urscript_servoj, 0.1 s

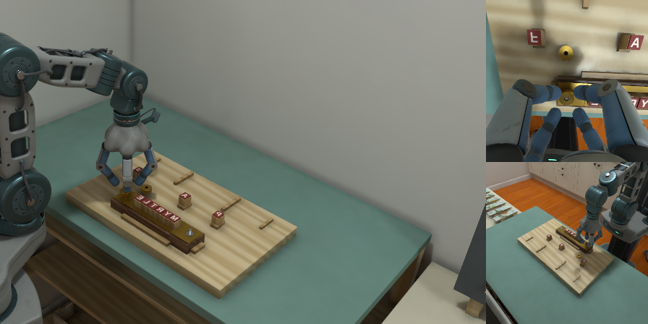R joints -33 29 -5 123 0 62 126, 479 111 105, 0 0 -100, -53 -85 0, 32, tips 0 -25 157, 27 0 157, 0 26 156, -26 0 157. Torso joints 532. Camera -205 -935 956, 61 59 -53, 74 -67 10
servoj([-0.5819, 0.5090, -0.0938, 2.1519, 0.0047, 1.0823, 2.2000])
rq_move(203)
set_thumb([0.000, -0.025, 0.157])
set_index([0.027, 0.000, 0.157])
set_middle([0.000, 0.026, 0.156])
set_ring([-0.026, 0.000, 0.157])
set_torso([0.532])

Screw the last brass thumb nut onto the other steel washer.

servoj([-0.5126, 0.3979, -0.0825, 2.1145, 0.0031, 1.1076, 1.7896])
rq_move(198)
set_thumb([0.000, -0.028, 0.157])
set_middle([0.000, 0.027, 0.157])
set_ring([-0.027, 0.000, 0.158])
